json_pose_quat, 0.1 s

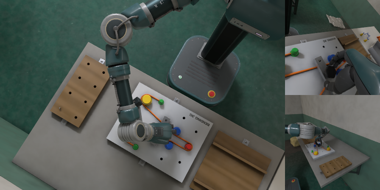R 532 -74 68, 1 -1 -100, -50 86 -1, 45, tips 15 17 124, 23 77 125, 6 77 125, -10 40 66, -21 39 59. Base. Camera 622 -97 1184, -16 -9 -98, -50 87 0
{"arm": {"position": [0.532, -0.074, 0.068], "rotation": [0.003, -0.260, 0.965, -0.005], "gripper": 0.045, "thumb": [0.015, 0.017, 0.124], "index": [0.023, 0.077, 0.125], "middle": [0.006, 0.077, 0.125], "ring": [-0.010, 0.040, 0.066], "little": [-0.021, 0.039, 0.059]}, "base": [0.000, 0.000, 0.000]}

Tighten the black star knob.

{"arm": {"position": [0.531, -0.073, 0.068], "rotation": [0.000, -0.498, 0.867, -0.004], "middle": [0.006, 0.078, 0.125], "little": [-0.021, 0.039, 0.060]}}
